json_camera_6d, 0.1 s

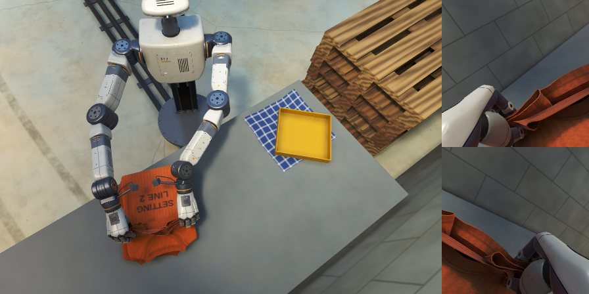R -345 349 1049, 23 69 69, 23 65 -72, 4, tips 15 29 124, 22 47 124, 3 48 126, -13 47 122, -28 49 109. L -147 304 1073, -5 75 66, -24 -65 72, 3, tips 16 -33 126, 22 -51 126, 3 -51 127, -13 -48 122, -28 -49 109. Base. Camera 2006, 2 -40 -91
{"right": {"position": [-0.345, 0.349, 1.049], "rotation": [0.946, -0.325, 0.014, 0.234, 0.649, -0.724], "gripper": 0.004, "thumb": [0.015, 0.029, 0.124], "index": [0.022, 0.047, 0.124], "middle": [0.003, 0.048, 0.126], "ring": [-0.013, 0.047, 0.122], "little": [-0.028, 0.049, 0.109]}, "left": {"position": [-0.147, 0.304, 1.073], "rotation": [-0.970, 0.119, -0.212, -0.238, -0.648, 0.724], "gripper": 0.003, "thumb": [0.016, -0.033, 0.126], "index": [0.022, -0.051, 0.126], "middle": [0.003, -0.051, 0.127], "ring": [-0.013, -0.048, 0.122], "little": [-0.028, -0.049, 0.109]}, "base": [0.000, 0.000, 0.000]}

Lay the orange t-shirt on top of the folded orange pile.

{"right": {"position": [-0.343, 0.359, 1.050], "rotation": [0.944, -0.330, 0.019, 0.229, 0.612, -0.757], "gripper": 0.000, "thumb": [0.017, 0.051, 0.117], "index": [0.020, 0.037, 0.119], "middle": [0.004, 0.042, 0.122], "ring": [-0.013, 0.047, 0.122], "little": [-0.028, 0.049, 0.109]}, "left": {"position": [-0.145, 0.314, 1.074], "rotation": [-0.971, 0.112, -0.213, -0.236, -0.615, 0.752], "gripper": 0.000, "thumb": [0.017, -0.060, 0.115], "index": [0.020, -0.037, 0.120], "middle": [0.004, -0.043, 0.122], "ring": [-0.013, -0.048, 0.121], "little": [-0.028, -0.049, 0.109]}, "base": [0.000, 0.000, 0.001]}
